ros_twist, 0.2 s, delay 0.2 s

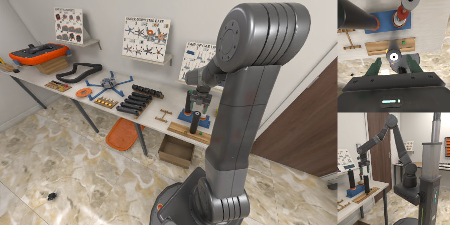R 374 323 229, 0 0 -100, 38 -93 0, 72. Base. Camera -115 61 744, 47 51 -72, 73 -68 0

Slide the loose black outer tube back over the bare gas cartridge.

twist: {linear: {x: 0.000, y: 0.000, z: 0.000}, angular: {x: 0.00, y: 0.00, z: 0.00}}
gripper: {position: 0.072}
cmd_vel: {linear: {x: 0.000, y: 0.000}, angular: {z: 0.00}}
